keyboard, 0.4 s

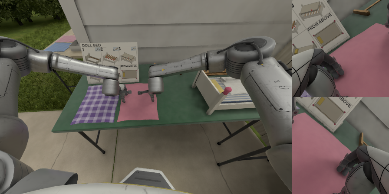R 43 547 492, 7 100 3, -5 -3 100, 50, tips 13 18 134, 25 84 136, 6 84 135, -11 85 132. L -148 547 483, 6 100 3, 5 3 -100, 50, tips 13 -18 134, 25 -84 136, 6 -84 136, -12 -85 131. Base. Head 6 48. Camera 567, 0 75 67, 100 0 0

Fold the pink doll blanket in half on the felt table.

R> f6 x1 L> a1 f7 s1
